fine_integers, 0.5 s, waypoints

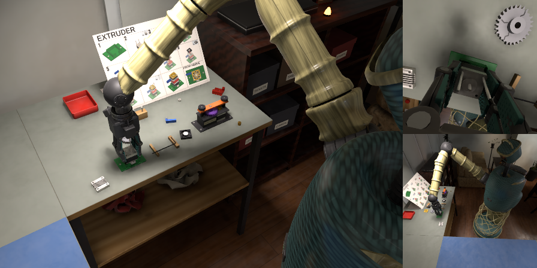R 711 -286 48, -2 3 -100, -66 -75 -1, 42. Base. Camera 293 447 895, 17 -71 -68, -97 -26 2
71149,-28574,4826,-29230,11026,405,4158,0,0,0

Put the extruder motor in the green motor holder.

70927,-28494,3885,-29252,11046,404,3180,19,0,-1
